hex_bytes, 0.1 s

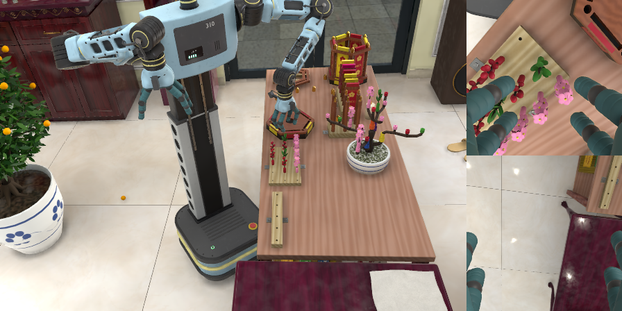R -248 627 970, 0 100 0, 100 0 4, 112, tips 19 -66 131, 19 66 131, -19 66 131, -19 -66 131. L 122 1042 1424, 1 100 0, 76 -1 65, 50, tips 19 33 131, 19 -33 131, -19 -33 131, -19 33 131. Base. Camera 1197, -6 64 77, 100 9 0

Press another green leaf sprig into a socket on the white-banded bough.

8008008008008008000008008008008008008008008008008008008008317F78688008008008CC800800800800800800800800800800800800800800800
